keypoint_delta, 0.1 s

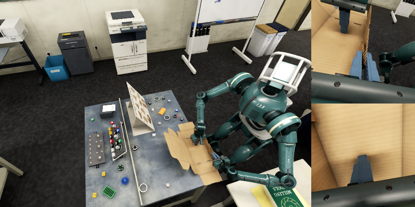R 342 1233 692, 1 100 -8, -95 -2 -31, 0. L 447 1188 582, -25 43 87, 96 -1 27, 7. Base. Camera 2009, 1 73 68, 100 -1 0

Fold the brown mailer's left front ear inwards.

R505509503504500500504500499 L507500504493500498502500500 B500500500
